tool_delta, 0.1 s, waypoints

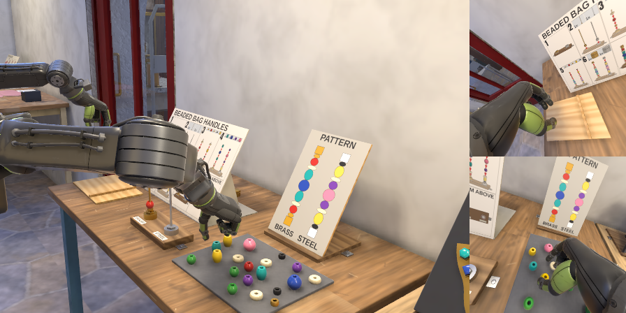R -34 472 988, -15 95 28, 90 1 43, 24, tips 15 20 124, 15 74 125, 6 44 74, -10 40 66, -22 39 60. L -438 337 1439, 1 100 1, -60 1 -80, 25, tips 15 -27 125, 23 -67 125, 6 -66 126, -10 -40 66, -21 -39 60. Base. Camera 547, 0 27 96, 100 -2 0

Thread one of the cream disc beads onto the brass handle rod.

R455540495502500491499t500499500i500501500m500499500r500500500l500500500 L500500501499500500501t500500500i500500500m500499499r500500500l501500499 B500501500
